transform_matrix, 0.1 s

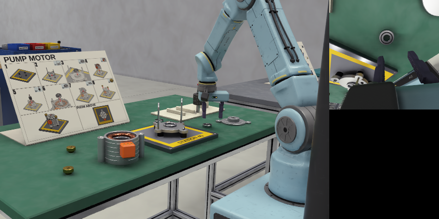R 500 -182 55, 0 0 -100, -69 -72 0, 48. Camera -304 899 382, 66 -71 -23, -73 -69 2
matrix: 0.719 -0.695 0.002 0.500 -0.695 -0.719 -0.005 -0.182 0.005 0.002 -1.000 0.055; gripper: 0.048

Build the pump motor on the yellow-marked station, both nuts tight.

matrix: 0.720 -0.694 0.004 0.521 -0.694 -0.720 -0.005 -0.194 0.007 0.001 -1.000 0.046
